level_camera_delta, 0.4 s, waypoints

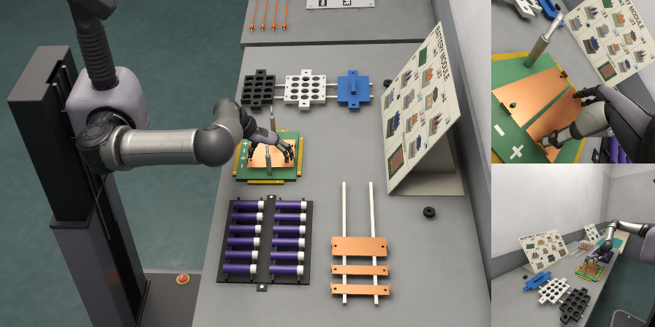R -53 1229 1387, -1 100 -1, 100 1 2, 81, tips 23 -10 103, 18 88 104, 4 104 102, -10 89 102. Base. Camera 1263, -6 67 74, 100 9 0

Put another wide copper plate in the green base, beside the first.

R500509500t501488495m499513493 B500500500
